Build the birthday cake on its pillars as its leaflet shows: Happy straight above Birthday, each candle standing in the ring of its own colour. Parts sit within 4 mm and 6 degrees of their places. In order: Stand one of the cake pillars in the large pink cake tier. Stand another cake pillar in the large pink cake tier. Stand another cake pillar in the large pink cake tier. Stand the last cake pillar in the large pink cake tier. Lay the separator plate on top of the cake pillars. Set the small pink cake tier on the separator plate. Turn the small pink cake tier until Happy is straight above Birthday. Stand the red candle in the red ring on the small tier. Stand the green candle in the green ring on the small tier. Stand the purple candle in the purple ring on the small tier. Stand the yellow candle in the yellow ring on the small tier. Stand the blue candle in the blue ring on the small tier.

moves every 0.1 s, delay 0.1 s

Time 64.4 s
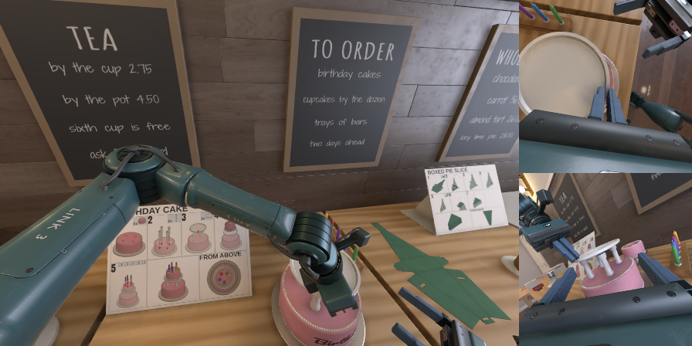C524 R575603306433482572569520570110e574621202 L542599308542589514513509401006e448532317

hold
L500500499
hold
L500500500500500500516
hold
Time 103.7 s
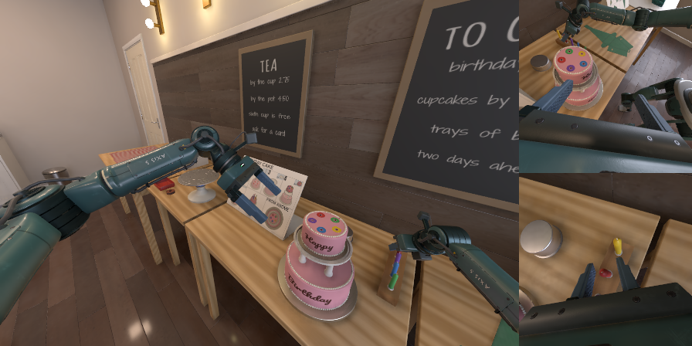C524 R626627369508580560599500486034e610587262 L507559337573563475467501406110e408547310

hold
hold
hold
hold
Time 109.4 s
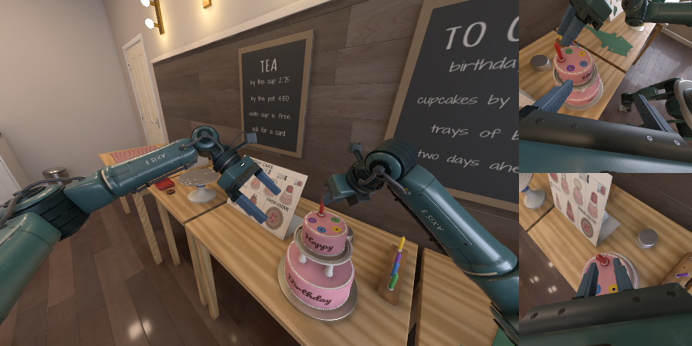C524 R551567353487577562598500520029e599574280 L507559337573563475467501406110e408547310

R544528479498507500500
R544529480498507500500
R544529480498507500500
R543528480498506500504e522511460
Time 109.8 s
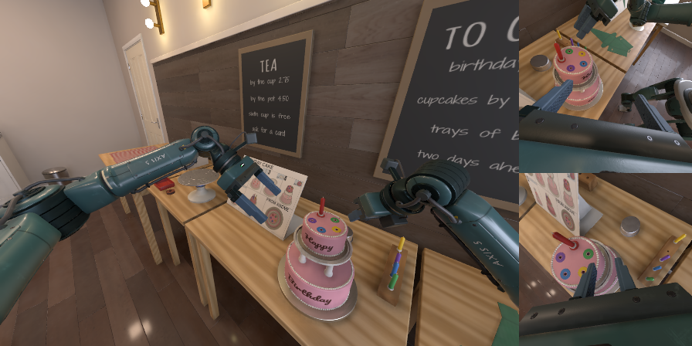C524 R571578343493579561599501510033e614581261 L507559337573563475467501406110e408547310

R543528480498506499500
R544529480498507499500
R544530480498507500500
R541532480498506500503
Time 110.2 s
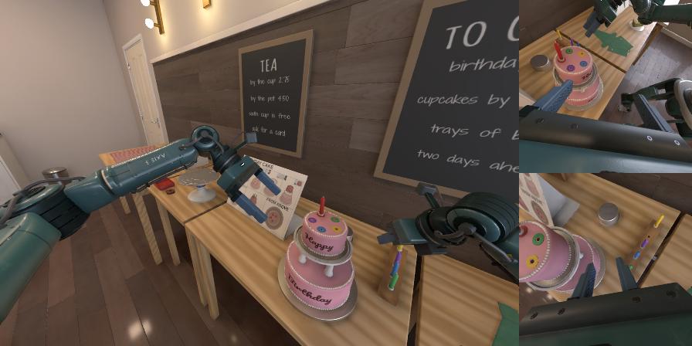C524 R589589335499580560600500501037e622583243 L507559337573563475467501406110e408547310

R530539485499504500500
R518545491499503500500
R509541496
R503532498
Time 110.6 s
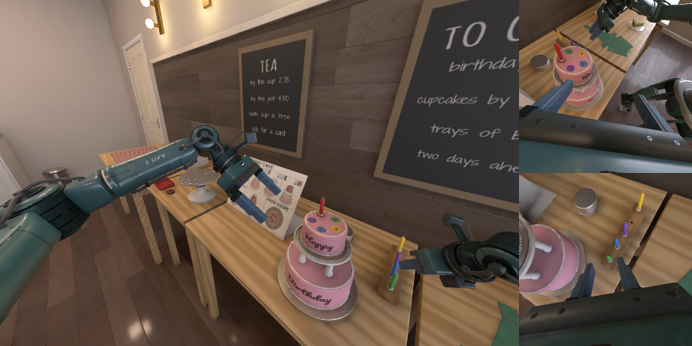C524 R600606330502581558600501495040e625584230 L507559337573563475467501406110e408547310

R500517499500500499500
R499506500
hold
hold
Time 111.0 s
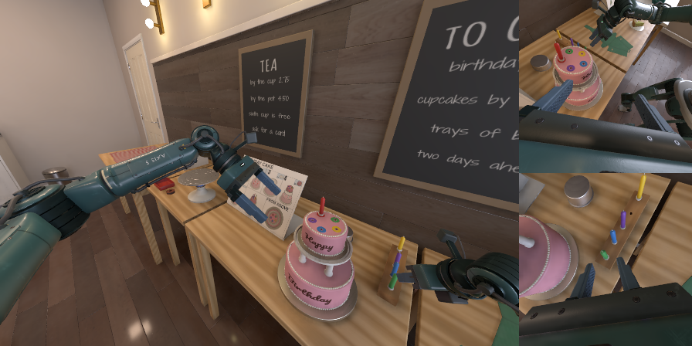C524 R601613329503581558600500495040e624585229 L507559337573563475467501406110e408547310

R500509508
R499520516501500500500
R498525520
R499525518
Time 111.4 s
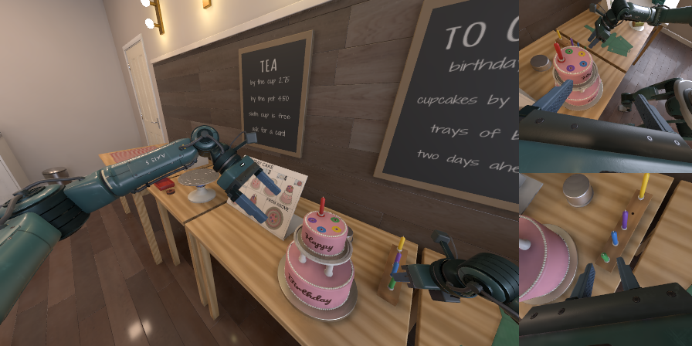C524 R600618334503581559600500495040e621590232 L507559337573563475467501406110e408547310

R500523516
R501518513
R501510508
R500504503
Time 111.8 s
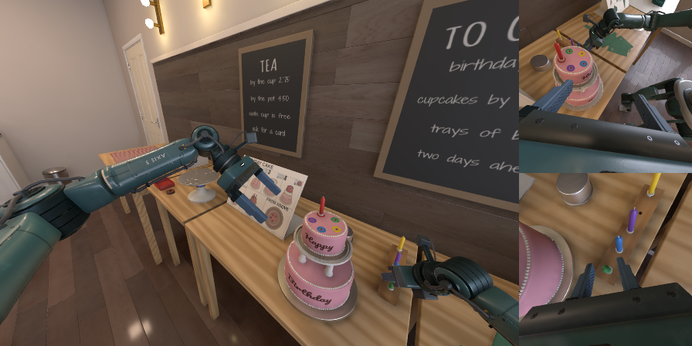C524 R600626340503581559600500495040e618593236 L507559337573563475467501406110e408547310

hold
R500500499500500500460
hold
R500500500
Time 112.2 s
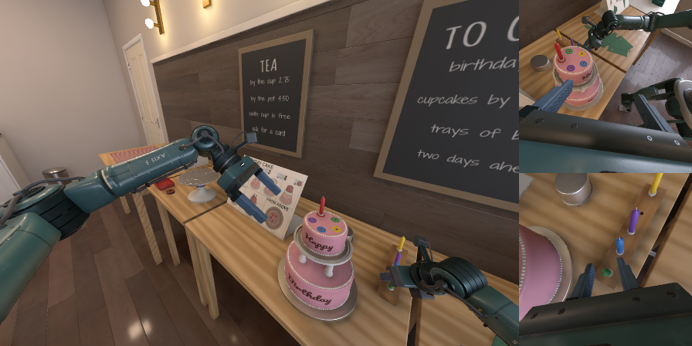C524 R601627340503581559600500495032e618593236 L507559337573563475467501406110e408547310

hold
hold
hold
hold
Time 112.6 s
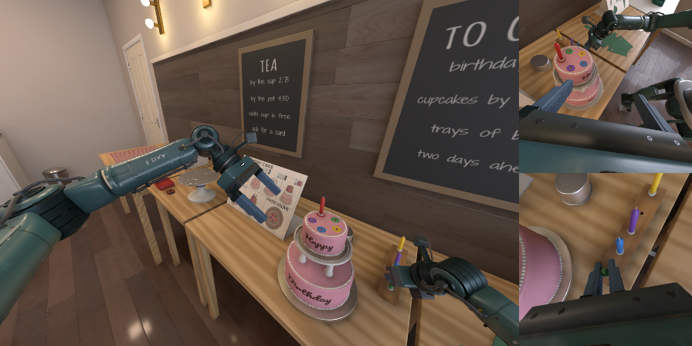C524 R601627341503581559600500495011e617593236 L507559337573563475467501406110e408547310

hold
R500487500
R500472500
R500460501
R498455502
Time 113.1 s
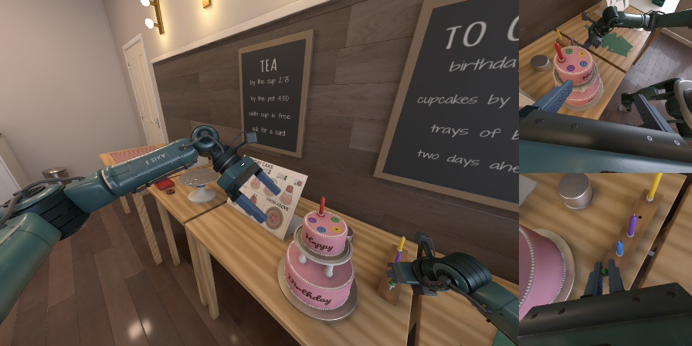C524 R600620340503581559600500495011e619590238 L507559337573563475467501406110e408547310

R494452503500499501500
R490450504500498501500
R486448506500498500500
R484448507500497500500
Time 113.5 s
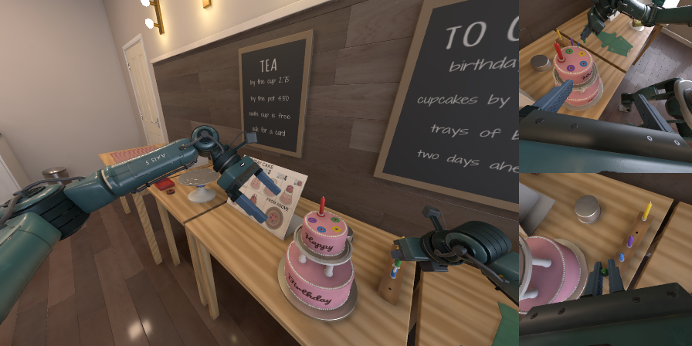C524 R598602341502581559600501496011e620586243 L507559337573563475467501406110e408547310

R480449508500496500500e491487534
R474453510500496500500e487486537
R466459513500495500500
R460466516500493500500
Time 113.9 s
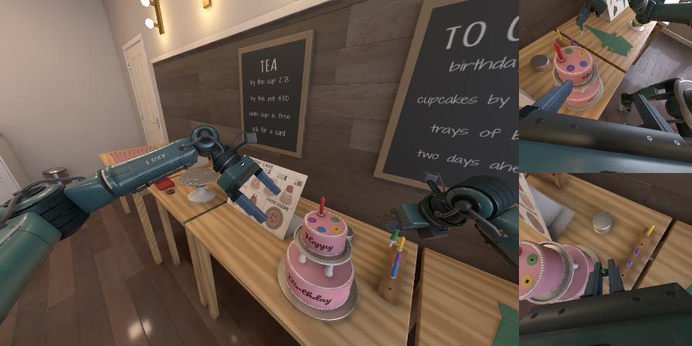C524 R588578345499581559600500502011e615578261 L507559337573563475467501406110e408547310

R455474517501492500500
R452480518501492500500
R450483518501491500500
R452485518501491500500
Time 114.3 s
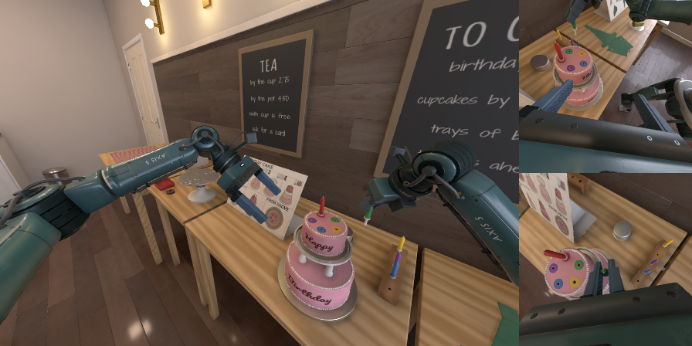C524 R571568351493580559599500512011e608574273 L507559337573563475467501406110e408547310

R463494514501494500500
R477503508500496500500
R491505503
R497502501
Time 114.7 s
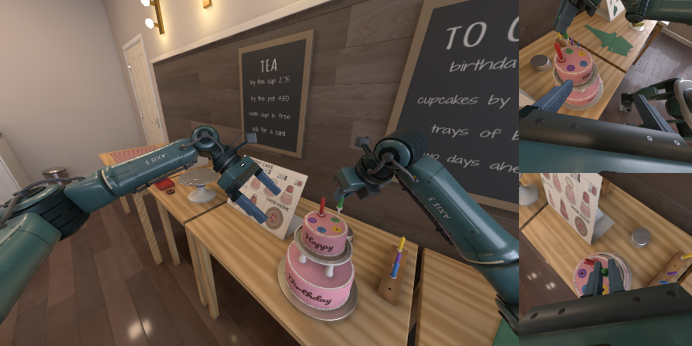C524 R555566357487580558598500522011e599571281 L507559337573563475467501406110e408547310

hold
hold
R501504499
R501508499499500500500
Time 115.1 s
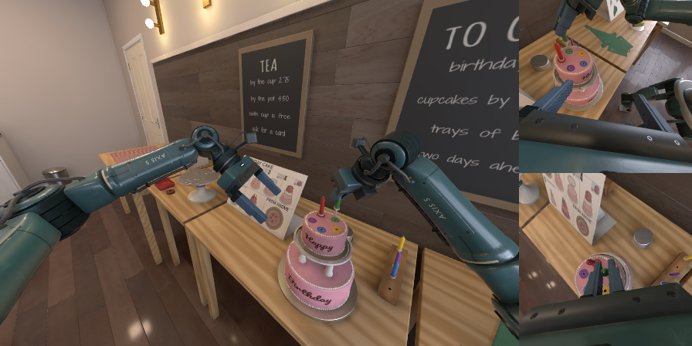C524 R554567357487580558598500522011e599571281 L507559337573563475467501406110e408547310

R501510499
R500510499499500500500e498508498
R500510499
R500510499
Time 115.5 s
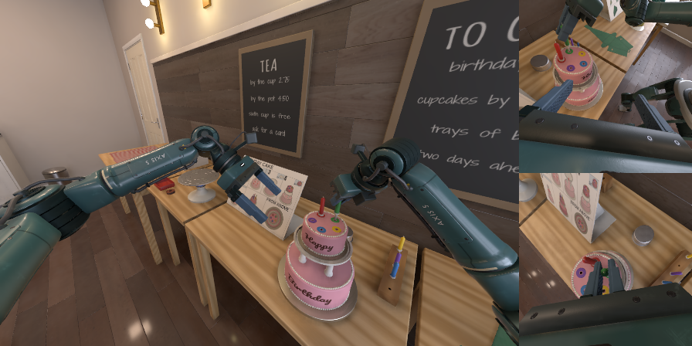C524 R555570357487581557598500522011e599573280 L507559337573563475467501406110e408547310

R500511500
R500512500
R500507500
R500503500
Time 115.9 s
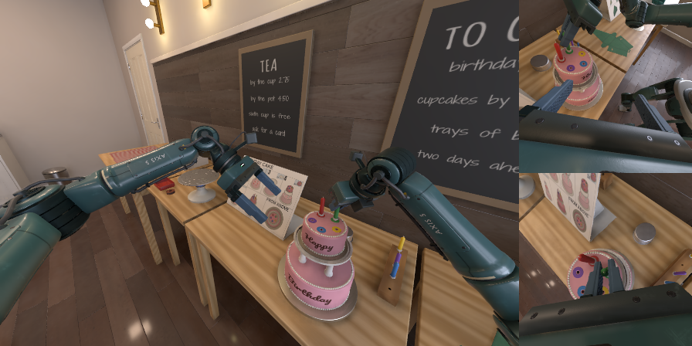C524 R555575357487581557598500522011e599576279 L507559337573563475467501406110e408547310

hold
hold
R500500500500500500517
hold
hold
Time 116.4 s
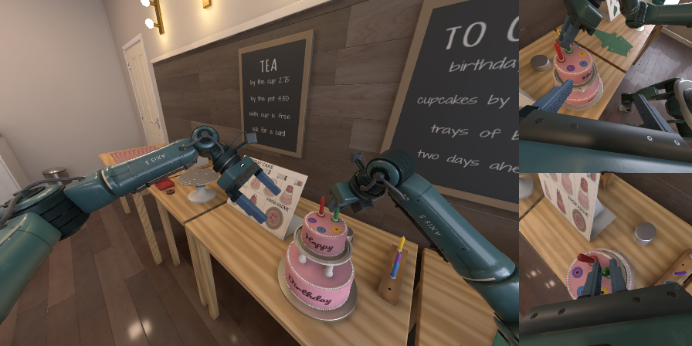C524 R554575357487581557598500522025e599576279 L507559337573563475467501406110e408547310

hold
hold
hold
R502490493
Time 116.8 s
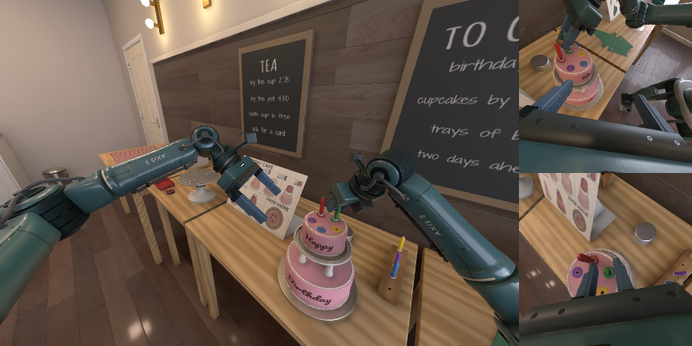C524 R554575357487581557598500522028e599576279 L507559337573563475467501406110e408547310

R505480485
R512476480500501500500
R520483480500503500503e522487488
R530502487500505500500e527495479
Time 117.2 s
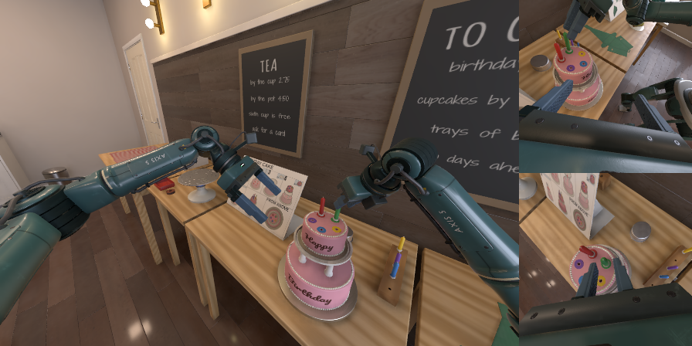C524 R559567349488581558598500520029e605572276 L507559337573563475467501406110e408547310

R538522494500506500503
R541534498500506500500
R542535499500506500500
R541535499500507500500
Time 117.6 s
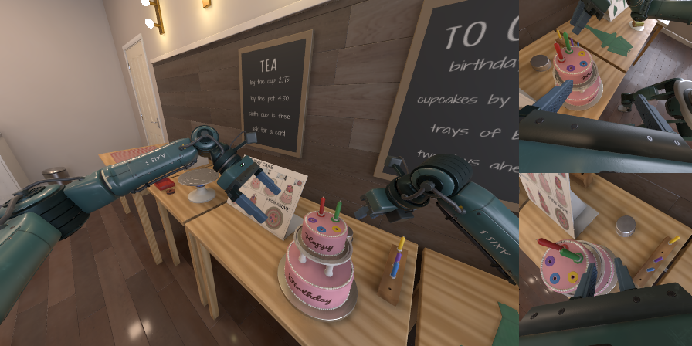C524 R576579348493581559599500511032e614577264 L507559337573563475467501406110e408547310

R540534500500507500504
R541534500500507500500
R542534499501507500500
R541534499501506500500
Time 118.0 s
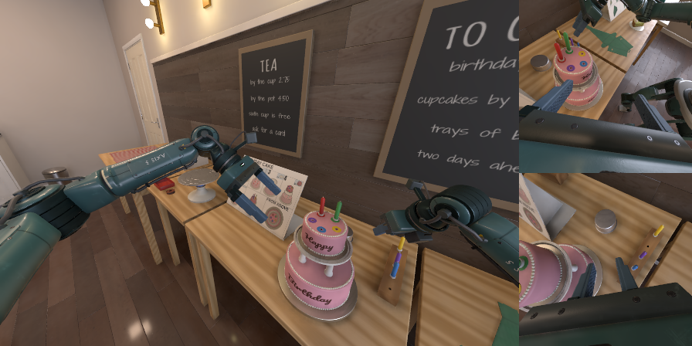C524 R593593348499580559600500501036e619581252 L507559337573563475467501406110e408547310

R541534499500506500503
R540534499500507499500
R538533499500507499500
R532526499500505500500
